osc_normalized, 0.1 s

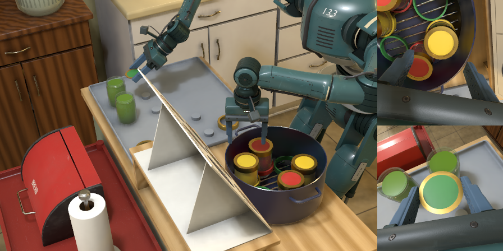R 648 -278 129, 75 -17 -64, -22 -98 0, 63. L 516 276 185, 0 1 -100, 87 -50 0, 78. Base. Camera 1102 1337 1141, -29 -74 -60, -91 40 -5

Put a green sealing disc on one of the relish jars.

[0.007, -0.019, 0.002, 0.000, 0.000, 0.000, -0.04, 0.000, 0.000, 0.000, 0.000, 0.000, 0.000, -0.42, 0.000, 0.000, 0.000]
